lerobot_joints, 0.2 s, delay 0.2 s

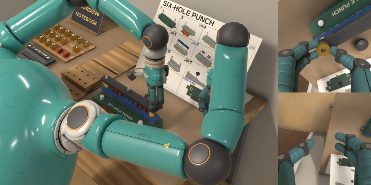R joints 150 112 -91 111 -66 112 109, 381 -413 213, 0 0 -100, -25 97 0, 40, tips 0 -29 146, 12 28 146, -12 28 146. L joints 153 16 -92 80 -56 78 146, 377 -182 115, 0 0 -100, 55 84 0, 19, tips 0 18 146, 12 -19 147, -12 -18 147. Torso joints 349. Base. Camera -308 -796 909, 55 54 -64, 71 -71 1
{"right_j1.pos": 150.4, "right_j2.pos": 112.2, "right_j3.pos": -90.8, "right_j4.pos": 111.3, "right_j5.pos": -66.0, "right_j6.pos": 112.1, "right_j7.pos": 109.0, "right_grip.pos": 32, "right_thumb_x.pos": 0.0, "right_thumb_y.pos": -29.0, "right_thumb_z.pos": 145.6, "right_index_x.pos": 11.5, "right_index_y.pos": 28.2, "right_index_z.pos": 146.5, "right_middle_x.pos": -11.5, "right_middle_y.pos": 28.2, "right_middle_z.pos": 146.5, "left_j1.pos": 152.6, "left_j2.pos": 16.0, "left_j3.pos": -92.3, "left_j4.pos": 79.7, "left_j5.pos": -55.9, "left_j6.pos": 78.1, "left_j7.pos": 146.3, "left_grip.pos": 15, "left_thumb_x.pos": 0.0, "left_thumb_y.pos": 18.4, "left_thumb_z.pos": 146.0, "left_index_x.pos": 11.5, "left_index_y.pos": -18.9, "left_index_z.pos": 146.6, "left_middle_x.pos": -11.5, "left_middle_y.pos": -17.6, "left_middle_z.pos": 146.7, "t1.pos": 348.8, "forward.pos": 0.0, "left.pos": 0.0, "turn_left.pos": 0.0}

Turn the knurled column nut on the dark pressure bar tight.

{"right_j1.pos": 150.5, "right_j2.pos": 112.2, "right_j3.pos": -90.7, "right_j4.pos": 111.3, "right_j5.pos": -66.0, "right_j6.pos": 112.1, "right_j7.pos": 109.1, "right_grip.pos": 32, "right_thumb_x.pos": 0.0, "right_thumb_y.pos": -29.3, "right_thumb_z.pos": 145.7, "right_index_x.pos": 11.5, "right_index_y.pos": 28.4, "right_index_z.pos": 146.8, "right_middle_x.pos": -11.5, "right_middle_y.pos": 28.4, "right_middle_z.pos": 146.7, "left_j1.pos": 146.6, "left_j2.pos": 15.7, "left_j3.pos": -84.5, "left_j4.pos": 79.5, "left_j5.pos": -63.5, "left_j6.pos": 83.8, "left_j7.pos": 95.8, "left_grip.pos": 1, "left_thumb_x.pos": 0.0, "left_thumb_y.pos": 6.6, "left_thumb_z.pos": 141.3, "left_index_x.pos": 11.5, "left_index_y.pos": -7.6, "left_index_z.pos": 143.6, "left_middle_x.pos": -11.5, "left_middle_y.pos": -10.5, "left_middle_z.pos": 143.7, "t1.pos": 348.8, "forward.pos": 0.0, "left.pos": 0.0, "turn_left.pos": 0.0}
